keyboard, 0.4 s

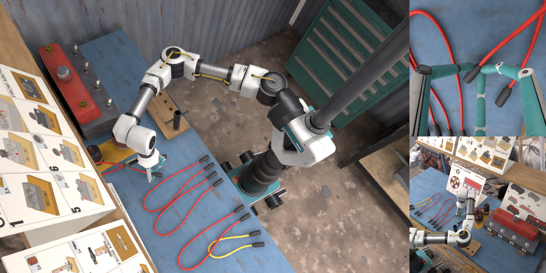R -51 1197 331, 11 99 -11, 0 12 99, 10, tips 0 -14 198, 6 8 197, -2 9 196. Camera 1218, 12 91 39, 99 -13 0

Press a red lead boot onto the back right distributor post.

> a5 r63 w5 k3 q2 j8 z28 middle -1 0 1
